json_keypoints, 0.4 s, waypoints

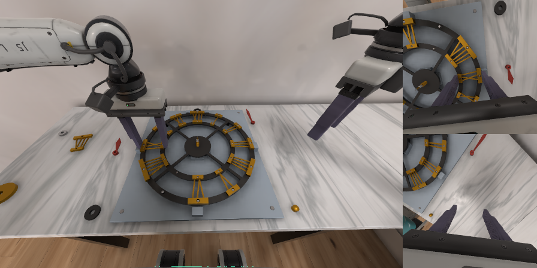R 404 -320 117, 0 0 -100, 52 -86 0, 77. L 414 148 45, 0 0 -100, -2 100 0, 67. Base. Head 0 46. Camera 150 0 355, 70 0 -72, 0 -100 0
{"right": {"points": [404.5, -319.4, 237.1, 379.3, -278.1, 117.0, 429.7, -361.2, 117.2]}, "left": {"points": [414.0, 148.0, 165.0, 413.1, 191.5, 45.0, 415.0, 104.4, 45.0]}, "base": [0.0, 0.0, 0.000], "head": [-0.001, 0.800]}

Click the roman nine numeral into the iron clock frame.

{"right": {"points": [404.6, -319.3, 237.0, 379.6, -277.6, 117.1, 430.0, -360.7, 117.0]}, "left": {"points": [413.9, 147.6, 147.1, 413.3, 186.5, 27.3, 415.0, 109.3, 27.0]}, "base": [0.2, 0.0, 0.000], "head": [-0.002, 0.800]}
